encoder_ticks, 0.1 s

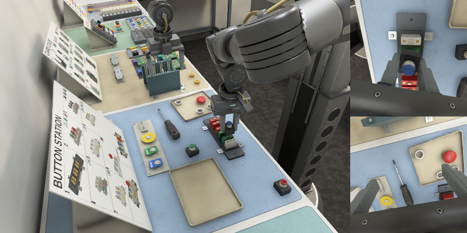R joints 106 24 -126 114 -58 2 -90, 467 -196 171, 0 0 -100, -100 7 0, 110. L joints 83 11 -114 117 -70 -18 88, 372 100 73, 0 0 -100, 96 -27 0, 29. Torso joints 866. Base. Camera 723 616 617, -25 -74 -62, -92 37 -8
3250,2318,618,3349,1390,2067,1030,110,2990,2177,747,3376,1253,1849,3051,29,866,0,0,2048

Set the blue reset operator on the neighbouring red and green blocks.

3250,2317,618,3349,1390,2068,1030,110,2970,2134,763,3331,1245,1850,3169,21,866,0,0,2048
